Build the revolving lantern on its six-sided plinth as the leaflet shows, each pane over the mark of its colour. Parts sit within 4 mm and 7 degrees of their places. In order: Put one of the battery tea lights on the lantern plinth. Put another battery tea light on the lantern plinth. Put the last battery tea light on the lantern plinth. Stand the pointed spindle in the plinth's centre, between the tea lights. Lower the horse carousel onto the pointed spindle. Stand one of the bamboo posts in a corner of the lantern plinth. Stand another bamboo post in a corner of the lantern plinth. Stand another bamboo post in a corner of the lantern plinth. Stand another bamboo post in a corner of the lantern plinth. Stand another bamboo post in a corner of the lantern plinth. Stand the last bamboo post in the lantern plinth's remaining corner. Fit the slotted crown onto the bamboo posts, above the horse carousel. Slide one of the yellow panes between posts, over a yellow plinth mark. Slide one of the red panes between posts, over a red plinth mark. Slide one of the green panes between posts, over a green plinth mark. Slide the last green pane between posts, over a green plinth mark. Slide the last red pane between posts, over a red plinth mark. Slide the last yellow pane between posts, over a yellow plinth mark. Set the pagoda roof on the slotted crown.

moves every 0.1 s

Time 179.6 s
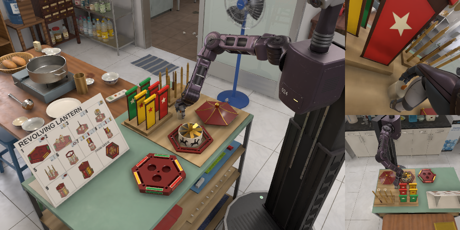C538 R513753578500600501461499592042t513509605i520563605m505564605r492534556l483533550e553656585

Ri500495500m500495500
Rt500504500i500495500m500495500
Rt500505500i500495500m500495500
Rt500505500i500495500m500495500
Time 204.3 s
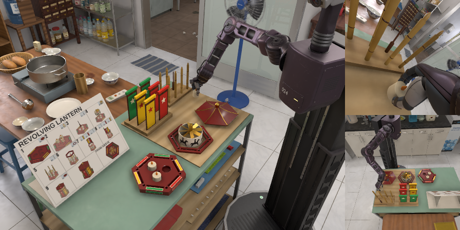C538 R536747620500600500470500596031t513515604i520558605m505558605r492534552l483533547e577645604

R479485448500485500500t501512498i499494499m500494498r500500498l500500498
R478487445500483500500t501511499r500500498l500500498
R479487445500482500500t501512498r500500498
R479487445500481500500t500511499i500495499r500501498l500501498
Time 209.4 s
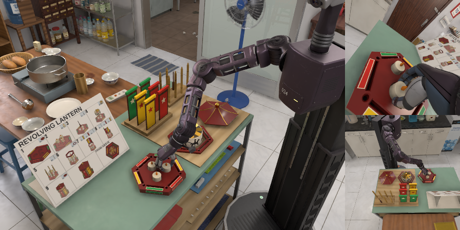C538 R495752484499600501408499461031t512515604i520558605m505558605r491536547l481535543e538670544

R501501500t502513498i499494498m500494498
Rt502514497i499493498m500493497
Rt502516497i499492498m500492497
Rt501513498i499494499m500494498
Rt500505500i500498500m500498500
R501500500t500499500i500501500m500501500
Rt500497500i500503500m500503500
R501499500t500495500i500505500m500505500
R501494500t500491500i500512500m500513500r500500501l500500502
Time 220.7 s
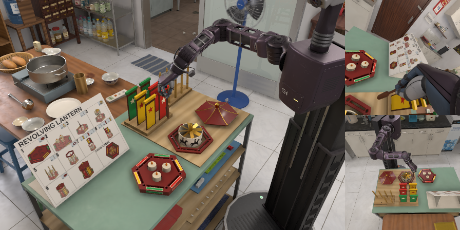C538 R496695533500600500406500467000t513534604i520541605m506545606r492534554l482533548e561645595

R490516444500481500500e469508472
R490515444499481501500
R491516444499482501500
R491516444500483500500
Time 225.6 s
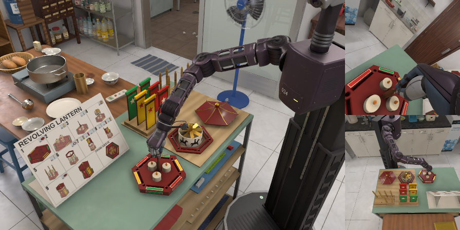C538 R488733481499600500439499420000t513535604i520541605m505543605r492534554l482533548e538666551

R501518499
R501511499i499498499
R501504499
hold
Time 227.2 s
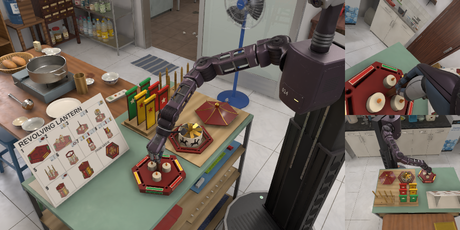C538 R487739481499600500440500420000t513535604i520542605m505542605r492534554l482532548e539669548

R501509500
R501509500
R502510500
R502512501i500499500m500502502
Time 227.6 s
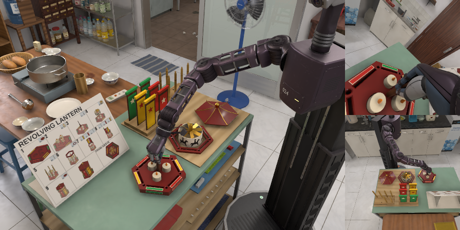C538 R487740481499600499440499420000t513534604i520541605m505541604r492534554l482532548e539670547

R501515501
R499501499500500500500m501504502
R499498498
Rm501504502
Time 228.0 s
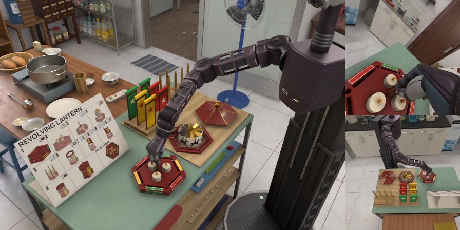C538 R487740481499600499440499420000t513534604i521542606m505539603r492534554l482532548e539670548

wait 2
Rt500501500
hold
Rt500501500i500499500m500501501
R501500499t500499500i500501500m500501500
Rt500497500i500503501m500503500
Rt500495500i500506501m500506501
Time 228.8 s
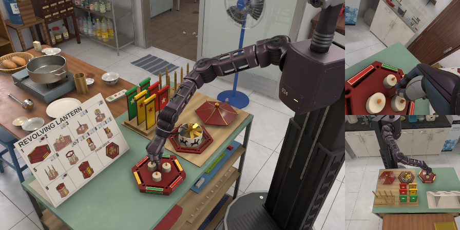C538 R487740481500600499440499420000t513532605i521542606m505539602r492534554l482532548e539670547

Rt500485500i499519499m500514501r500500501l500500501
Rt500480500i499528498m500527502
Rt500486500i499526495m500527501r500500501
Ri499511499m500516501r500500501l500501501
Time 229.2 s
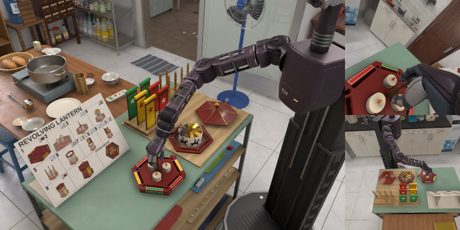C538 R487741481500600499440499420039t513514605i520568604m505564604r492534554l482532549e539671547

Ri500499501m500503501
hold
hold
R501498500m500499500
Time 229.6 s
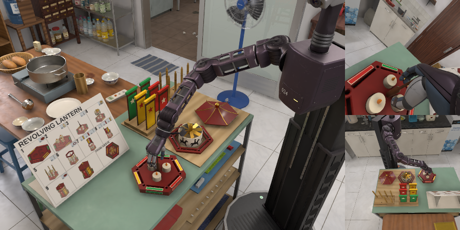C538 R487741481499600499440499420042t513513605i520567605m505567605r492534555l482533550e539670547

R501494500i500499500
R501487499
R502477499
R502468500
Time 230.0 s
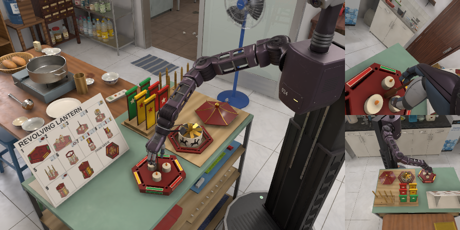C538 R487736481499600499440499420041t513513605i520566605m505567605r492534555l482533550e538668549

R501460500
R501457500
R505462504500501500500
R509468512500502500500e501481521
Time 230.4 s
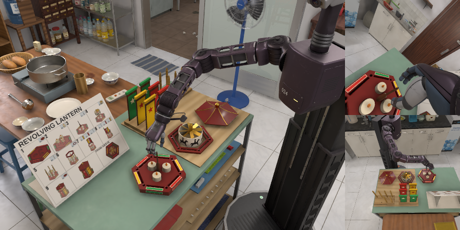C538 R487720481499600499439499421041t513513605i520566605m505567605r492534555l482533550e537661554

R517477525500503500500
R524485537500504499500
R530495544500505499500
R532502547501506499500
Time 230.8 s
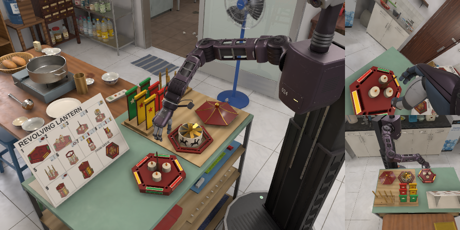C538 R495714495499600499435499424041t513513605i520566605m505567605r492534555l482533550e543656570

R532511546501506500500
R531517544500507500500
R531521542500507499500
R531522542500507499500
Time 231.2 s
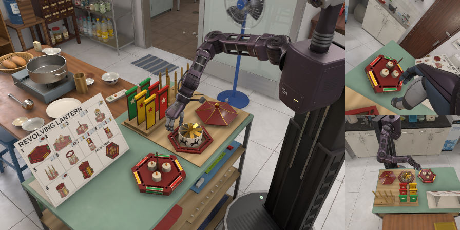C538 R508720513499600499428499431041t513513605i520566605m505567605r492534555l482533550e554655586

R530522542501506499500
R530522541501506500500
R527520537500505500500
R523518531500504500500
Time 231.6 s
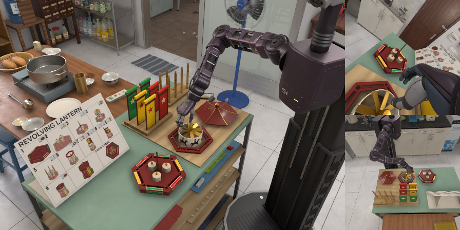C538 R519728529499600500422499437041t513513605i520566605m505567605r492534555l482533550e565652596

R516515522
R511512514501501499500
R505508506
R502503502
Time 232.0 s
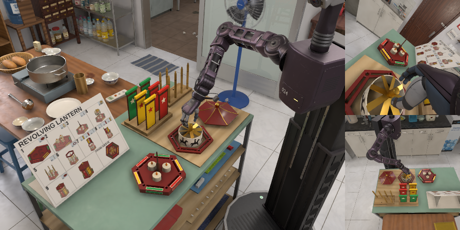C538 R524733536500600500421500439041t513513605i520566605m505567605r492534555l482533550e569651599

R501501500500500500500
hold
hold
R499505499t500505500i500495500m500495500
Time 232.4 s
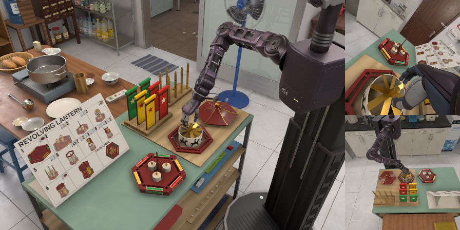C538 R524734537500600500421500439041t513513605i520566605m505567605r492534555l482533550e569651599

R499510499
R500513499t500505500i500495500m500495500
R500511499t499504500i500495500m500495500
R500507499t499504500i500495500m500495500
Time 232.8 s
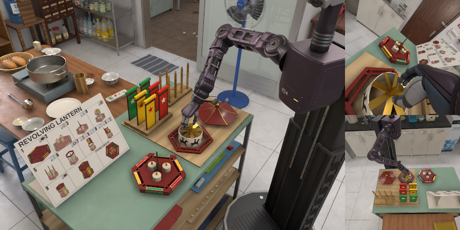C538 R524738537500600500421500439029t513518605i520560605m505560605r492534555l482533550e568653598

Rt500504500i500495500m500495500
Rt500505500i500495500m500495500
Rt500505500i500495500m500495500
Rt500505500i500495500m500495500
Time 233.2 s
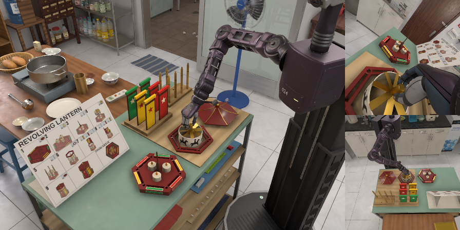C538 R524739537500600500421500439017t513524605i520553605m505554605r492534555l482533550e568654598

Rt500505500i500495500m500495500
Rt500501500i500499500m500495500
Rm501495500
Rt500500499m501495500
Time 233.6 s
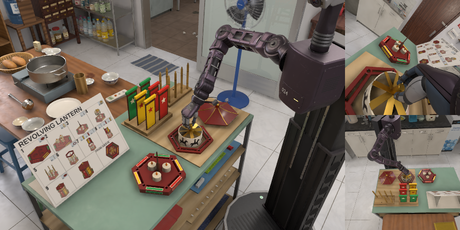C538 R524739537500600500421500439013t512525605i520552606m505549606r492534555l482533550e568654598

Rt501509498i499496499m500498499
Rt501518495i499492498m499496497r500500498l501500498
R500501499t502520494i498491497m499495496
Rt502517494m499493496r500500497
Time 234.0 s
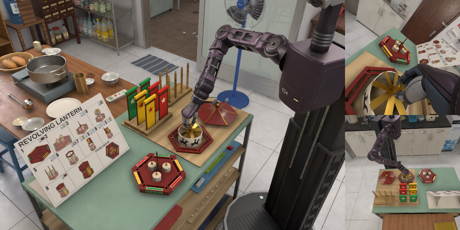C538 R524739537500600500421500439010t512527605i520551606m505548605r492534554l482533548e568654598

Ri498489496l501500498
Rt502518494r500500498
Rr500500498l500500498
R500500499t502519493i498489496r500500498l500500498
R500496499t503522491i497487495m500493496r500500498
R500489499t503523491i497486495r500500498l500501498
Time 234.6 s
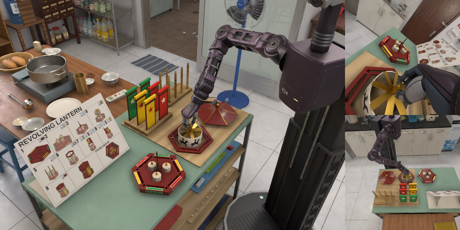C538 R524738537500600500421500439008t512528604i521551606m504546604r492533550l482533545e568654598

R497480495t503522491r500501498
R494472488m501493497
R488467479i497484494l500501499
R482465469
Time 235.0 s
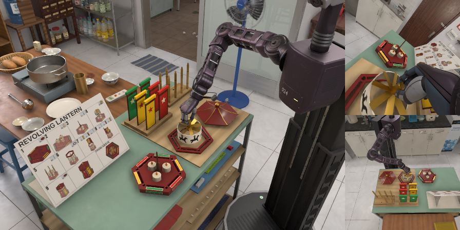C538 R521728533500600500421500439007t513529604i521552606m505546604r492534548l482534543e567651598

R477465463r500501499e478501484
R475465462
R474463464
R475461466
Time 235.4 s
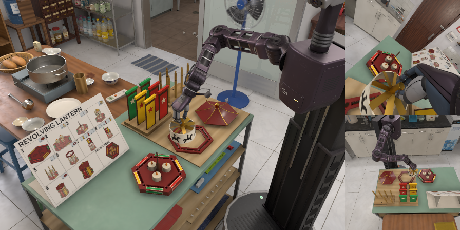C538 R511714518500600500421500439007t513529604i522552606m506546604r492535547l482535543e558652591

R475461467r499501499
R474463467
R473468463
R471476458
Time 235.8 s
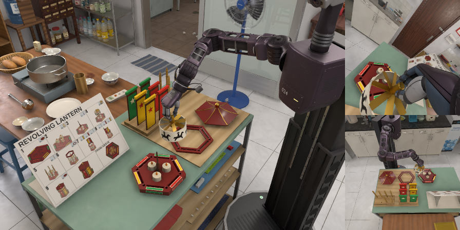C538 R500700505500600500421500439007t513529604i522552606m506546604r491536547l482535543e548651580

R472486455
R474495455
R478501460t503520492i496483493e481502459
R483505466e486502465
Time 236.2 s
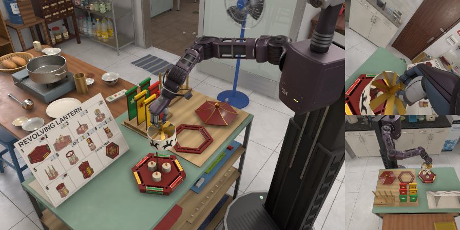C538 R489697488501600500421501439007t513529604i522552606m506546604r491536547l482535543e538652562

R489509477
R494512487
R498518494
R500525498t504521492m499494497
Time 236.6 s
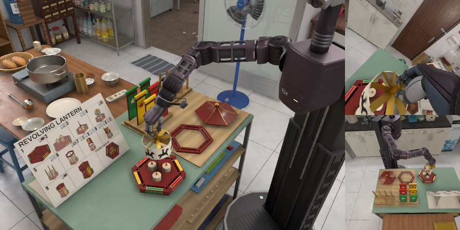C538 R486701481500600500421500439007t512529604i523551606m506546604r491536547l482535543e536654555

R501527499
R501522499
R502514500
R502507500t505521492i494483493
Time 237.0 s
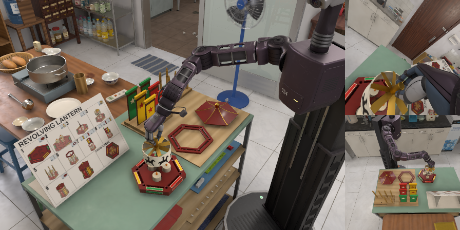C538 R486711481500600500421500439006t512529604i523551606m505545604r491536547l482535543e536659554

hold
hold
Ri495482492m500497498
hold
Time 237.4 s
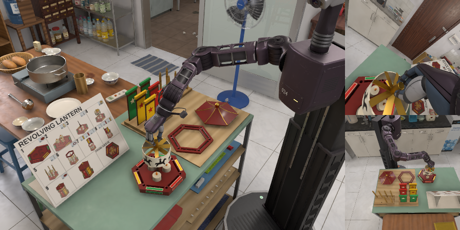C538 R486711481500600500421500439007t514529605i520553606m505543603r491536547l482535543e537659554

Ri497482493m500499500
R502498500
Rt498520491m500501501
Rt498520492i499479492
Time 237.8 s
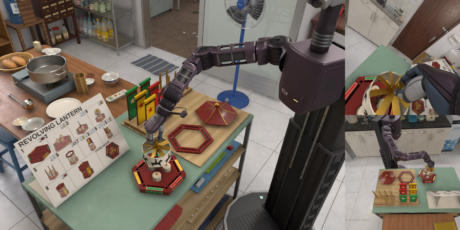C538 R486711481500600500421500439006t517530604i518554606m505543603r491536547l482535543e537659554

hold
hold
R502500499499500501500t498519492
R502502499496500501500
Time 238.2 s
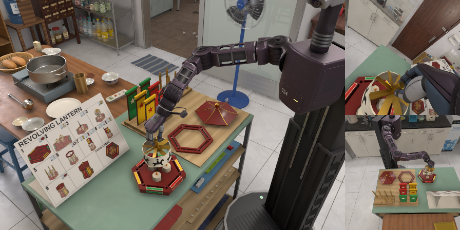C538 R486711481500600500421500439006t515530604i519554606m505544604r491536547l482535543e537659554

R502504500494500501500
R502506501
R502506501498500501500
R502505500
